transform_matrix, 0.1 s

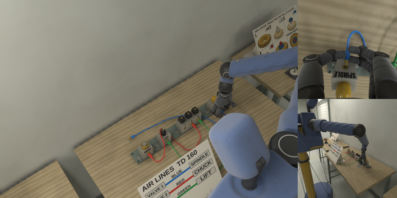R 616 -539 45, 1 0 -100, -2 100 0, 6, tips 0 -16 157, 15 11 160, -15 15 160. Base. Camera -131 388 1675, 54 -31 -78, -60 -80 -9
matrix: -1.000 -0.018 0.005 0.616 -0.018 1.000 -0.001 -0.539 -0.005 -0.001 -1.000 0.045; gripper: 0.006; thumb: 0.000 -0.016 0.157; index: 0.015 0.011 0.160; middle: -0.015 0.015 0.160
base: 0.000 0.000 0.000

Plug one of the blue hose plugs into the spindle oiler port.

matrix: -1.000 -0.018 0.001 0.617 -0.018 1.000 -0.001 -0.539 -0.001 -0.001 -1.000 0.044; gripper: 0.000; thumb: 0.000 -0.006 0.152; index: 0.015 0.001 0.155; middle: -0.015 0.006 0.156
